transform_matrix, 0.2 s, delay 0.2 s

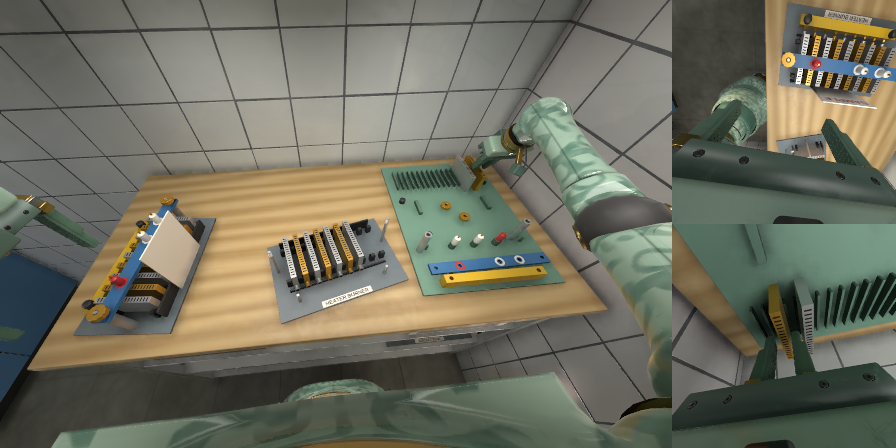R 669 -503 82, 43 0 -90, 0 100 0, 21. L 301 343 248, 1 0 -100, 98 -18 1, 110. Base. Camera 152 -7 516, 61 -6 -79, -10 -100 0
right matrix: -0.905 0.002 0.426 0.669 0.000 1.000 -0.005 -0.503 -0.426 -0.005 -0.905 0.082; gripper: 0.021
left matrix: 0.177 0.984 0.013 0.301 0.984 -0.177 0.001 0.343 0.003 0.012 -1.000 0.248; gripper: 0.110
base: 0.000 0.000 0.000

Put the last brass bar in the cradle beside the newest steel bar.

right matrix: -0.904 0.001 0.428 0.670 -0.001 1.000 -0.004 -0.503 -0.428 -0.004 -0.904 0.061; gripper: 0.000
left matrix: 0.177 0.984 0.013 0.301 0.984 -0.177 0.001 0.343 0.003 0.013 -1.000 0.248
